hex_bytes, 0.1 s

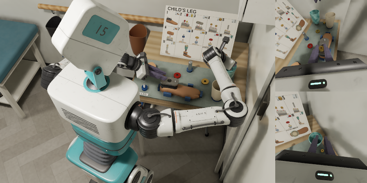R 398 1081 977, 55 70 45, 64 0 -77, 26. L 54 1148 964, 78 63 7, 9 0 -100, 22. Base. Camera 1285, -6 80 60, 100 7 0

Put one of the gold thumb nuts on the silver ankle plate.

800800800800800800CCC7ED800810800800800E07800800800
